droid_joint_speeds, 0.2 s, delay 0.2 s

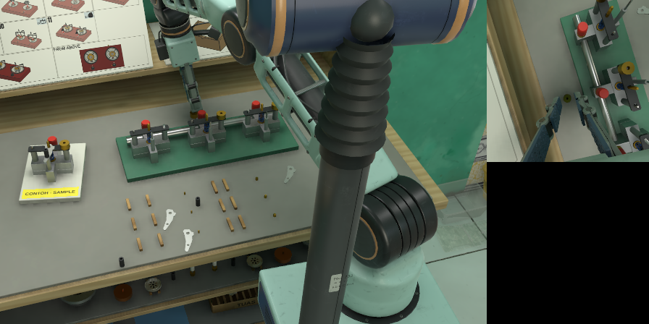R joints -21 61 -7 49 -4 74 107, 666 163 63, -1 -17 -99, -100 -2 1, 31. Torso joints 300. Camera -565 379 979, 72 -20 -66, -24 -97 2

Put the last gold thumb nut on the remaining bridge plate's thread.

[0.00, 0.03, 0.00, -0.02, 0.00, 0.00, 0.00, 0.78, 0.000]
